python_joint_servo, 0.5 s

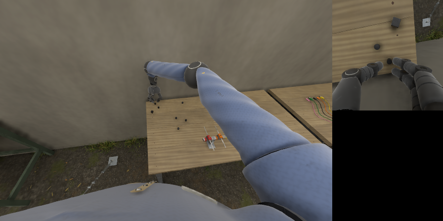R joints 83 -15 -112 40 -71 10 55, 888 238 57, 1 0 -100, -4 100 0, 23, tips 0 -23 177, 15 22 178, -15 22 178. Torso joints 864. Base. Camera 136 12 835, 63 10 -77, 16 -99 0
arm.servo_j([1.443, -0.254, -1.963, 0.700, -1.235, 0.178, 0.968])
arm.gripper.move(0.023)
arm.move_thumb(0.000, -0.023, 0.177)
arm.move_index(0.015, 0.022, 0.178)
arm.move_middle(-0.015, 0.022, 0.178)
torso.move(0.864)
base.move(0.000, 0.000, 0.000)

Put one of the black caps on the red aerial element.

arm.servo_j([1.443, -0.251, -1.962, 0.705, -1.234, 0.176, 0.969])
arm.gripper.move(0.022)
base.move(0.000, 0.000, -0.001)
